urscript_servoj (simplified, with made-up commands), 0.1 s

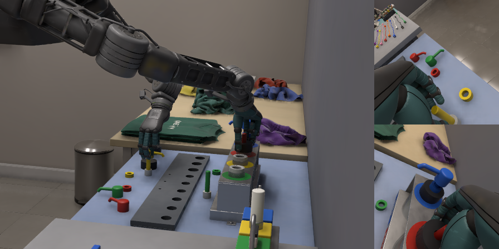R joints 65 9 -86 58 85 -43 -28, 596 74 132, 0 -1 -100, 34 94 -1, 44, tips 15 17 124, 24 76 126, 6 76 125, -11 43 56. L joints 22 51 -63 115 71 -53 -52, 308 104 70, 0 0 -100, 13 99 0, 25, tips 15 -27 124, 24 -67 126, 6 -67 125, -10 -40 66. Torso joints 462. Base. Camera 712 -1510 559, -17 96 -23, 98 19 4
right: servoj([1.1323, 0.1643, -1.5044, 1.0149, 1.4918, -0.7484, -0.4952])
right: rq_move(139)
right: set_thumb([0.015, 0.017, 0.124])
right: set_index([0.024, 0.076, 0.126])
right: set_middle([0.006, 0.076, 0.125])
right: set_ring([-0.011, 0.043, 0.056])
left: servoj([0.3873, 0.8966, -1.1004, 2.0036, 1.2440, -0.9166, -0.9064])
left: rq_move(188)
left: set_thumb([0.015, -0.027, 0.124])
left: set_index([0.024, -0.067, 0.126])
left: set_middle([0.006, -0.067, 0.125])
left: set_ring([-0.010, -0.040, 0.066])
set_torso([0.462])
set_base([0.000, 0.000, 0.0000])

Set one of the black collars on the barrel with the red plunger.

right: servoj([1.1128, 0.2092, -1.5160, 1.1587, 1.1273, -0.7125, 0.0733])
right: rq_move(178)
right: set_thumb([0.016, 0.038, 0.120])
right: set_index([0.023, 0.066, 0.123])
right: set_middle([0.006, 0.065, 0.122])
right: set_ring([-0.010, 0.043, 0.056])
left: servoj([0.3884, 0.8984, -1.0997, 2.0077, 1.2434, -0.9189, -0.9029])
left: rq_move(187)
left: set_thumb([0.015, -0.027, 0.125])
left: set_middle([0.006, -0.067, 0.126])
set_torso([0.461])
